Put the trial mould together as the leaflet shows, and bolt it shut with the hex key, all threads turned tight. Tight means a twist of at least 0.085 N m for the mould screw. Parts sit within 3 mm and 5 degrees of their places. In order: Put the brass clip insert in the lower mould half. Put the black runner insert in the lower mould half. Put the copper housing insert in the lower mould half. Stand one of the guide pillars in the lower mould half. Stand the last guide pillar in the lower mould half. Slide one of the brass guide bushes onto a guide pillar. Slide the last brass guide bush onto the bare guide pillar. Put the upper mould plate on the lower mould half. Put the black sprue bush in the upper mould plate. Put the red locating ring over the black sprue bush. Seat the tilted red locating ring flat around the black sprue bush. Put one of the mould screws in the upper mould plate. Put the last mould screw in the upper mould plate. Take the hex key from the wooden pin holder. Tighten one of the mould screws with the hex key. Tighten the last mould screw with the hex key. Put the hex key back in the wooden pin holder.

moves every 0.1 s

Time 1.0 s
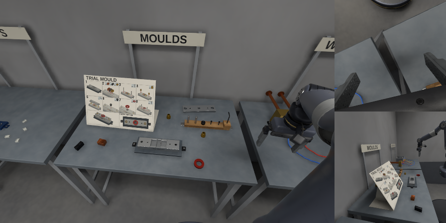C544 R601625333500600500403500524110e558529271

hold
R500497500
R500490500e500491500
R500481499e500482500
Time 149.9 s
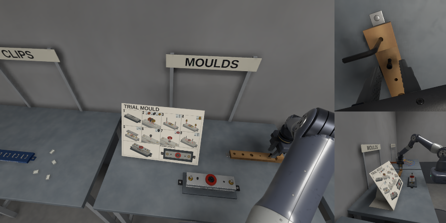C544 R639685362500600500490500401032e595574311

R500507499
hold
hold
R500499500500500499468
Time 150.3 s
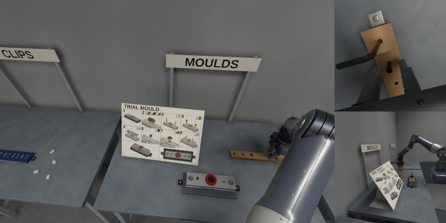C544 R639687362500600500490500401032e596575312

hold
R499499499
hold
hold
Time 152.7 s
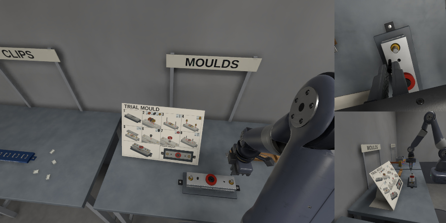C544 R569664327500600501490501401009e556533285

R478518489
R490514494
R497509498
R499505499
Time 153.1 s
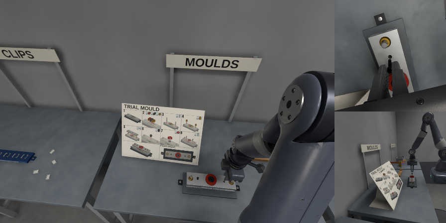C544 R565670325500600501490500401009e555535289

hold
R501500499
hold
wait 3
R501500500
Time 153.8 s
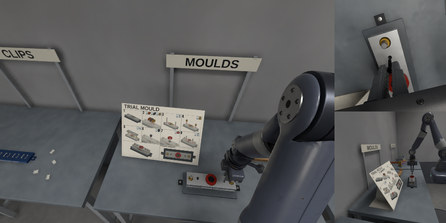C544 R565670325500600501490500401009e555535290

hold
hold
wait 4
R500504499
R500507499
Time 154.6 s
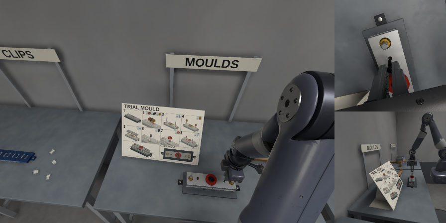C544 R565671325500600500490500401009e555536290

R500508499
R500507499
R500507499
R500509500500500499500
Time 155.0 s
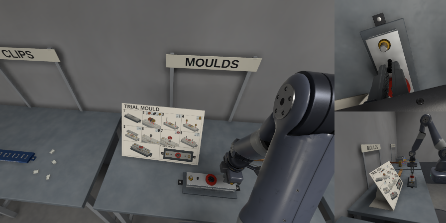C544 R565675325500600500490500401009e556538294

R500511500
R500512500
R501511499
R501509499
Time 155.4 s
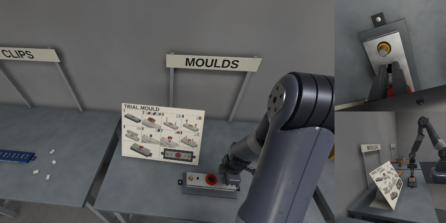C544 R565680325501600500490500401009e557541299

R500505499
hold
hold
R500500499500500501516
hold
